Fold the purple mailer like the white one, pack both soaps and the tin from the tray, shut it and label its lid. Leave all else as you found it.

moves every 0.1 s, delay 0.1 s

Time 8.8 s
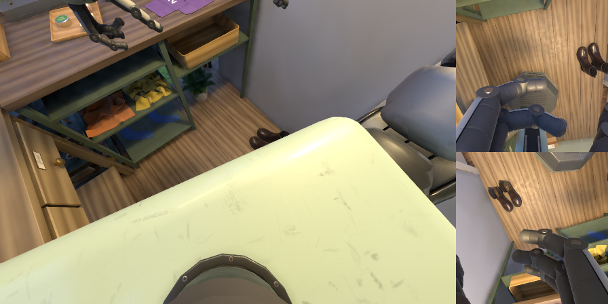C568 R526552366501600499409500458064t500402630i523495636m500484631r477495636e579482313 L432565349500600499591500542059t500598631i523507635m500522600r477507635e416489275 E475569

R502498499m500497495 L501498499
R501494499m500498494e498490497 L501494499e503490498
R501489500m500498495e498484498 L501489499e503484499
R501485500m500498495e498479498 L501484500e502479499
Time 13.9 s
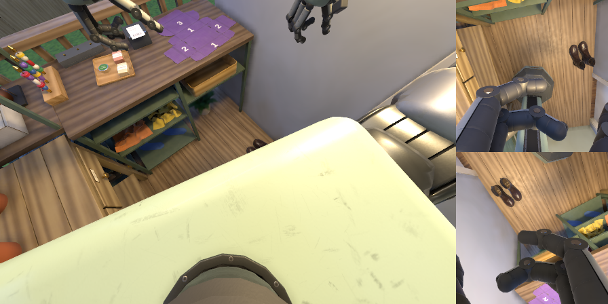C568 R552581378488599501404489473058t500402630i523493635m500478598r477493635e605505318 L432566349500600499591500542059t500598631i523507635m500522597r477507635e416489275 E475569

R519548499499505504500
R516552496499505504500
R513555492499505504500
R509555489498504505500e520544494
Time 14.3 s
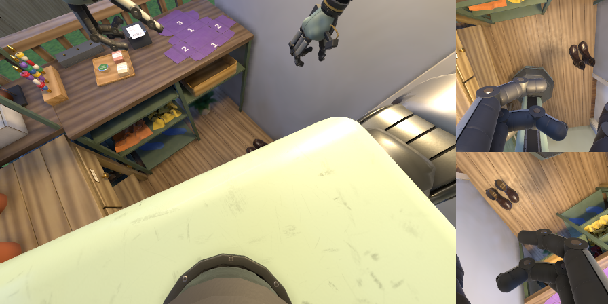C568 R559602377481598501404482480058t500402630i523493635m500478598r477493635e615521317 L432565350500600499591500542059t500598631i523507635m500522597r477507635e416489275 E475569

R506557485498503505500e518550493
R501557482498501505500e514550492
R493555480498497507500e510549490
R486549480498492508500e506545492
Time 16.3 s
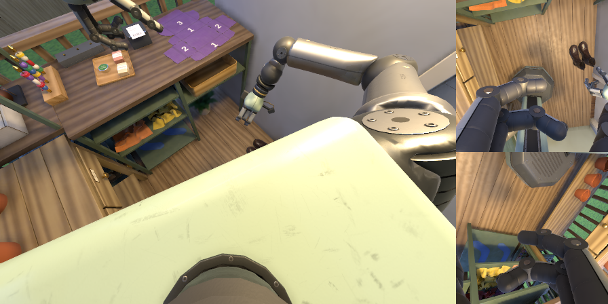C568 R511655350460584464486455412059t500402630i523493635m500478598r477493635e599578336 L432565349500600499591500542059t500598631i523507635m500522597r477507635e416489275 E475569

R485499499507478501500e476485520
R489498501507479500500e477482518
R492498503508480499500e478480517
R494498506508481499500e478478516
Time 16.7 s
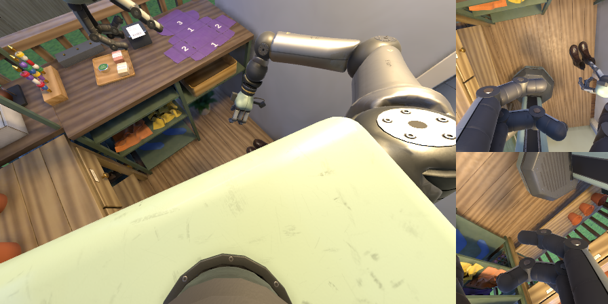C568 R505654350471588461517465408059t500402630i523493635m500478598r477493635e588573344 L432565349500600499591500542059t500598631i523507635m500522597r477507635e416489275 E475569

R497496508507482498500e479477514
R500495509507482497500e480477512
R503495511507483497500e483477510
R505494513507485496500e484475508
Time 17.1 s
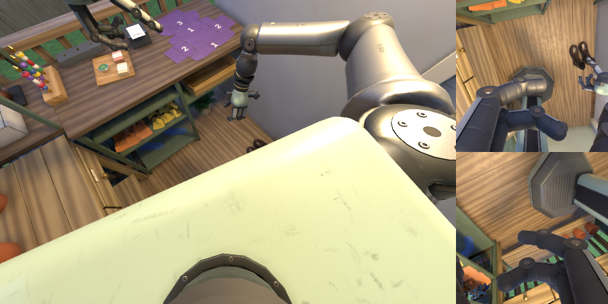C568 R504653353484592465542474413059t500402630i523493635m500478598r477493635e578564350 L432566349500600499591500542059t500598631i523507635m500522597r477507635e416489275 E475569

R506494513507486496500e484474508
R506494514507487496500e485473507
R507493514506488495500e485476504
R508492514506489495500e487477503
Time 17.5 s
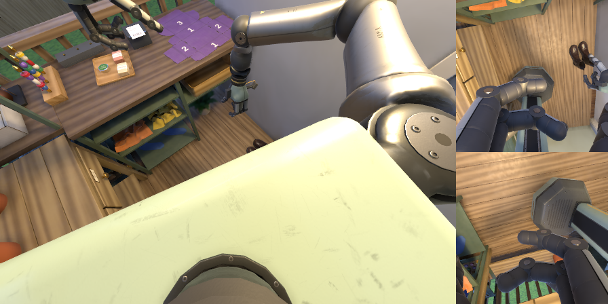C568 R506650359497596473559480422059t500402630i523493635m500478598r477493635e571555353 L432566349500600499591500542059t500598631i523507635m500522597r477507635e416489275 E475569

R509492513505490496500e489479501
R508492513505491496500e491480501
R508493513504492496500e493482501
R507493511504493496500e493482500
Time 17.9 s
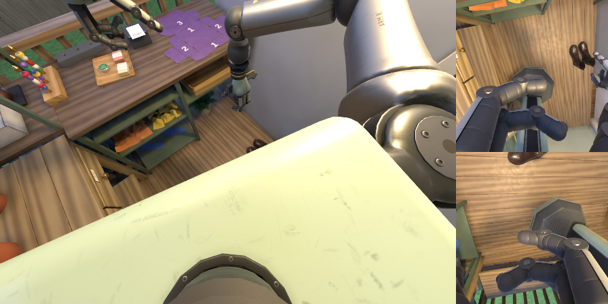C568 R510646366507598480569481430059t500402630i523493635m500478598r477493635e566547355 L432565349500600499591500542059t500598631i523507635m500522597r477507635e416489275 E475569

R507494509503495497500e496483499
R506495507503496498500
R505496506502497498500
R504498504501497498500
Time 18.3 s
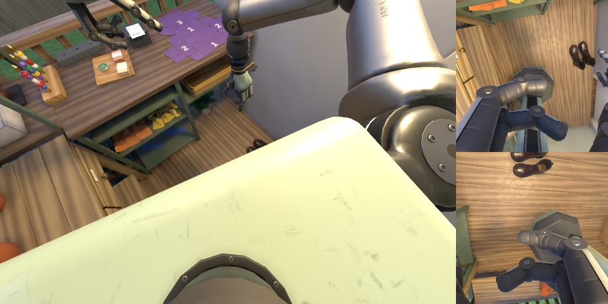C568 R513643370513598486574481436059t500402630i523493635m500478598r477493635e564541355 L432565349500600499591500542059t500598631i523507635m500522597r477507635e416488274 E475569

R502499503
R501500501
R501500500501500500500
hold
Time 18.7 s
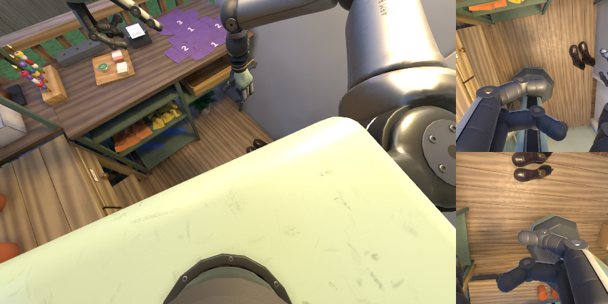C568 R513642372515598487575480437059t500402630i523493635m500478598r477493635e563540355 L432565349500600499591500542059t500598631i523507635m500522597r477507635e416488274 E475569

R501501499
hold
B502500500
B507499500
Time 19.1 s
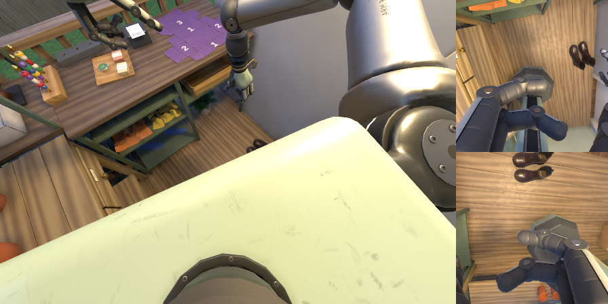C568 R513642372515598488575481437059t500402630i523493635m500478598r477493635e563540355 L432565349500600499591500542059t500598631i523507635m500522597r477507635e416488274 E475569

B513498500
B518496499
B523495498
B527494498
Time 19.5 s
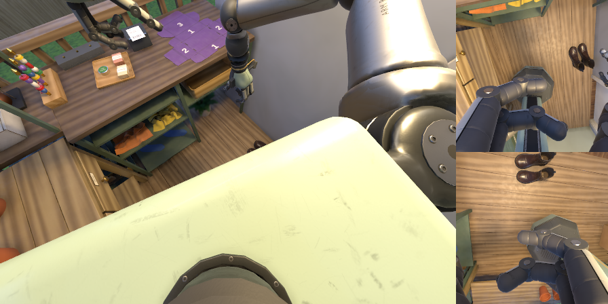C568 R513642372514598488576481437059t500402630i523493635m500478598r477493635e562540353 L432565350500600499591501542059t500598631i523507635m500522597r477507635e415488273 E475569

B532493499
B536493499
B540493499
B543493499
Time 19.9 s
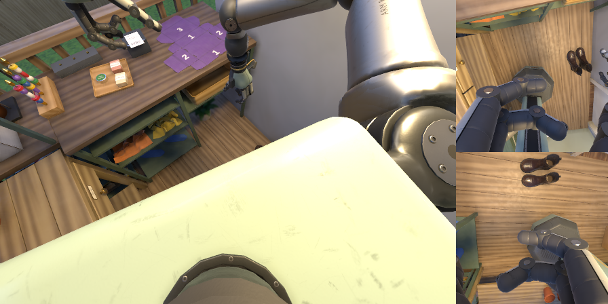C568 R513642371515598488575481437059t500402630i523493635m500478598r477493635e563540352 L432565349500600499591500542059t500598631i523507635m500522597r477507635e416488271 E475569

B546492499
B549491498
B551490498
B553490499
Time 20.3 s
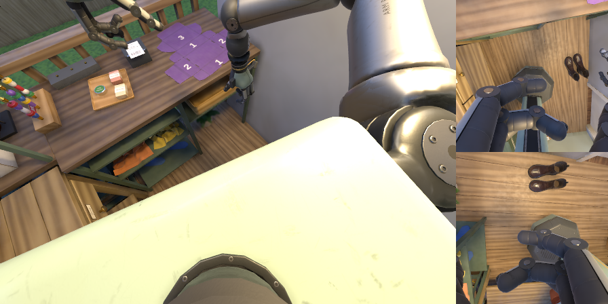C569 R514642371515598488575481437059t500402630i523493635m500478598r477493635e565540351 L433565349500600499591500542059t500598631i523507635m500522597r477507635e417488270 E475569

B555490498
B554489498
B555489498
B555490498
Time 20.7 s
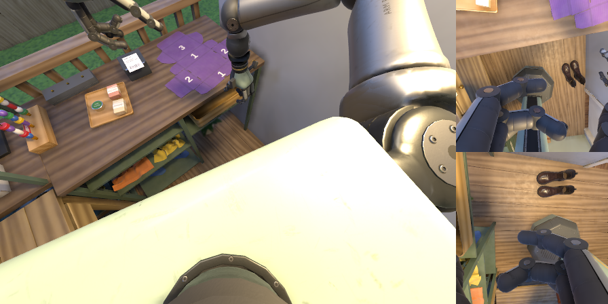C569 R513642371514598488575481437059t500402630i523493635m500478598r477493635e564540350 L433565348500600499591501542059t500598631i523507635m500522597r477507635e416488269 E475569

B554490498
B552490498
B550490497
B548490497
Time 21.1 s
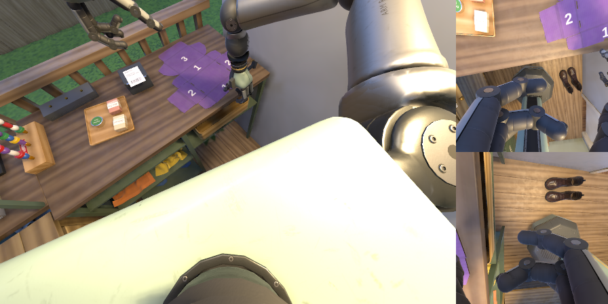C569 R513642372515598488575481437059t500402630i523493635m500478598r477493635e562540351 L432565349500600499591501542059t500598631i523507635m500522597r477507635e416488271 E475569

B545492499
B542494500
B538494499
B533494499
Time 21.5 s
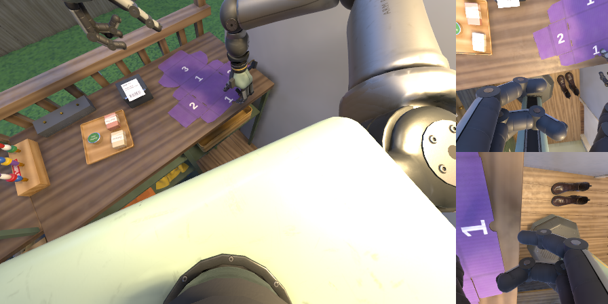C569 R514642371515598488575481437059t500402630i523493635m500478598r477493635e564540351 L432565348500600499591500542059t500598631i523507635m500522597r477507635e417488270 E475569

B530494499
B526495499
B520496499
B515497500
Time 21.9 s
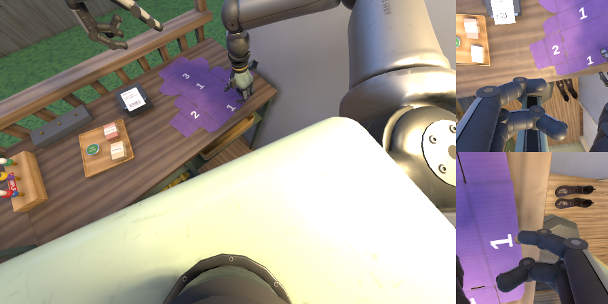C569 R514642370515598488575481437059t500402630i523493635m500478598r477493635e565540351 L433565348500600499591500542059t500598631i523507635m500522597r477507635e417487270 E475569

B510498500
B505499500
hold
hold
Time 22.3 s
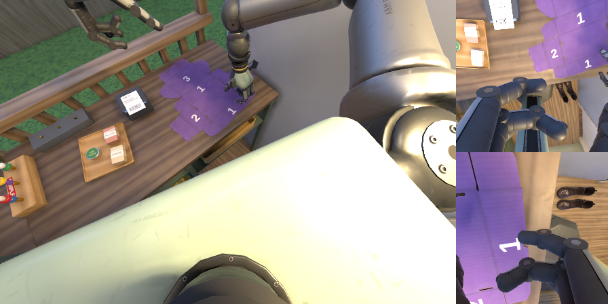C569 R514642370515598488575481437059t500402630i523493635m500478598r477493635e564539353 L433564348500600499591500542059t500598631i523507635m500522597r477507635e416487271 E475569

hold
hold
hold
hold
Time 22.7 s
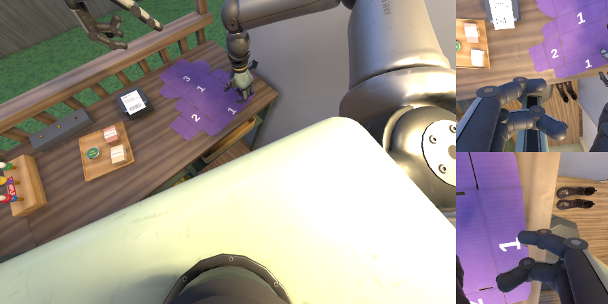C569 R514642371515598488575481437059t500402630i523493635m500478598r477493635e564540353 L433565348500600499591500542059t500598631i523507635m500522597r477507635e416488272 E475569

hold
hold
E504497
E522481
E548458
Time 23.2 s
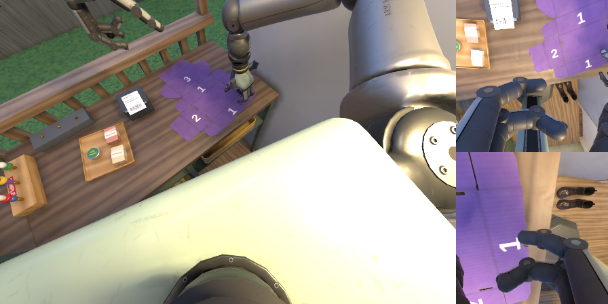C568 R515642370515598488575481436059t500402630i523493635m500478598r477493635e565540352 L434565349500600499591500541059t500598631i523507635m500522597r477507635e417488273 E476568

E566442
E565443
E544461
hold
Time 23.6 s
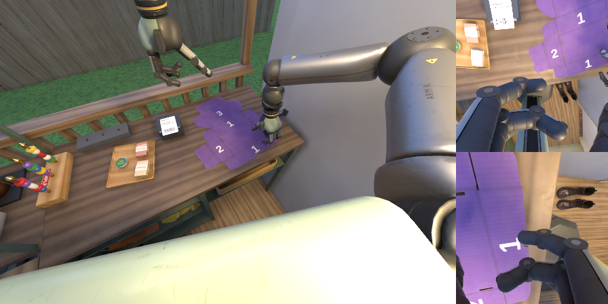C556 R547644358511598485557481420059t500402630i523493635m500478598r477493635e591542328 L463567358500600499599500517059t500598631i523507635m500522597r477507635e427490289 E490556

hold
hold
hold
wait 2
L505519503500495501500
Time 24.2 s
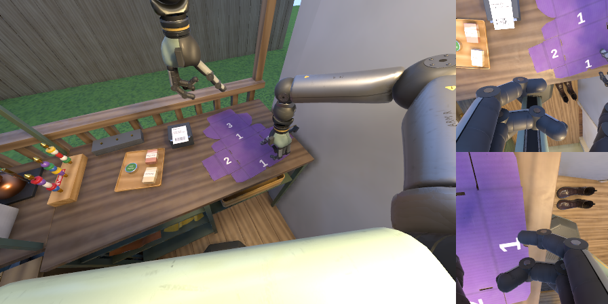C553 R553645355510598484553481417059t500402630i523493635m500478598r477493635e595543323 L469568359500600499599500512059t500598631i523507635m500522597r477507635e430491291 E493553

R501500500e496493501 L509538508499490502500
R502501502e495490501 L512547511498489503500
R502501502e495491501 L512545511499489503500
R502501501e496494501 L511544510499489503500
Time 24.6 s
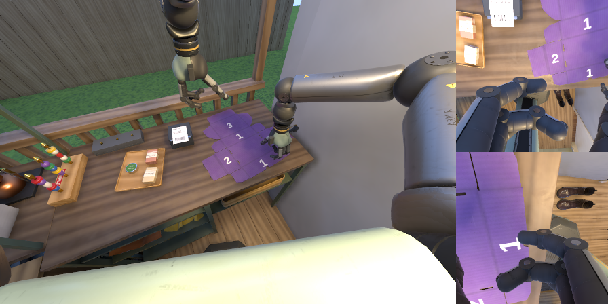C553 R553645356510598484553481417059t500402630i523493635m500478598r477493635e595541323 L472581362497600497597503523059t500598631i523507635m500522597r477507635e433498299 E493553

R501500500 L510544509499489503500
R502500499 L510544509499489503500
R502500500 L511544509499489503500
L511545510499489503500
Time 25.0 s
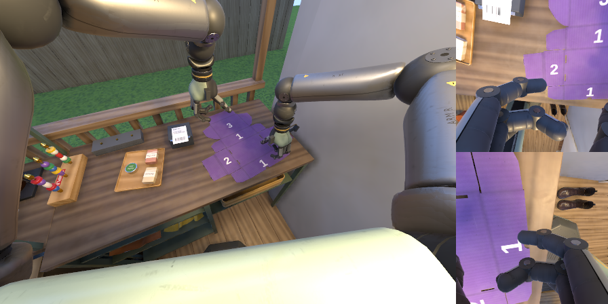C553 R554645356510598484553481417059t500402630i523493635m500478598r477493635e594540323 L476600367493600494592509539059t500598631i523507635m500522597r477507635e441510308 E493553

R501501500 L510544510500489503500
R502501500 L510544510500488502500
R502500501 L510543510500488502500
L510545509499489503500
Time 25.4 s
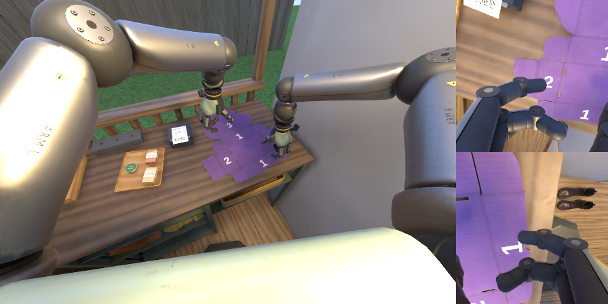C553 R554645357510598484553481417059t500402630i523493635m500478598r477493635e594540323 L481619372490599491583513554059t500598631i523507635m500522597r477507635e451526314 E493553

R501500500 L510545509499489503500
R502501500 L508534506500492502500
L504517501501496501500
R500500499
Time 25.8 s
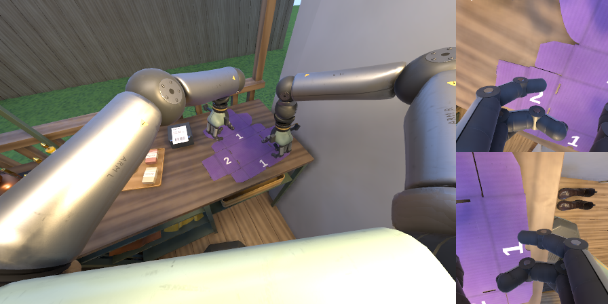C553 R555645357510598484553481417059t500402630i523493635m500478598r477493635e594540323 L485637376488598487573518566059t500598631i523507635m500522597r477507635e466546314 E493553

hold
hold
L499500498
hold
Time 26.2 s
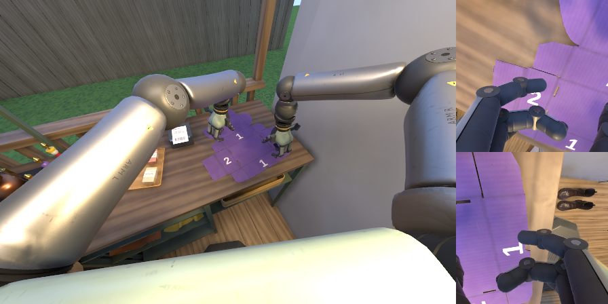C553 R555644358510598484553481417059t500402630i523493635m500478598r477493635e594540323 L485638377488599488572517567059t500598631i523507635m500522597r477507635e467547314 E493553

hold
hold
hold
L498500496
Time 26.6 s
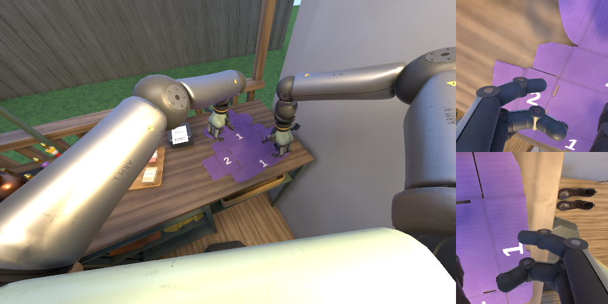C553 R555645358510598484553481417059t500402630i523493635m500478598r477493635e594540323 L485638377488599488572517567059t500598631i523507635m500522597r477507635e467547314 E493553

R499500498 L498500495
L498500495
hold
R500500499
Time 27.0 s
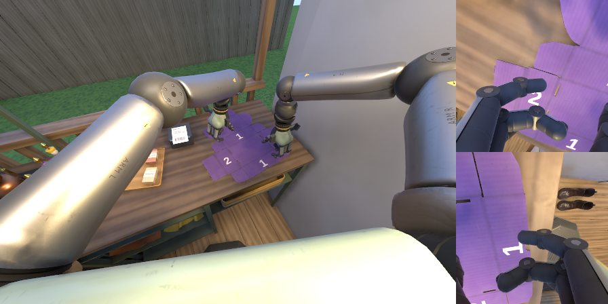C553 R555644357510598484553481417059t500402630i523493635m500478598r477493635e594540323 L485637376488599488572517567059t500598631i523507635m500522597r477507635e465546314 E493553

hold
L497501496
L486503490499497501500
L475505483499494502500
L479503485499495501500
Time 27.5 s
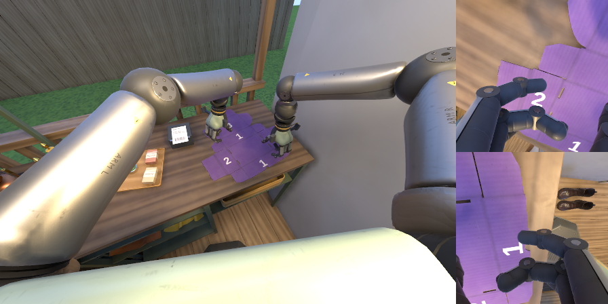C553 R555644358510598484553481417059t500402630i523493635m500478598r477493635e594540323 L481638374487598487570518569059t500598631i523507635m500522597r477507635e462545315 E493553

L491501493500498500500
hold
hold
hold
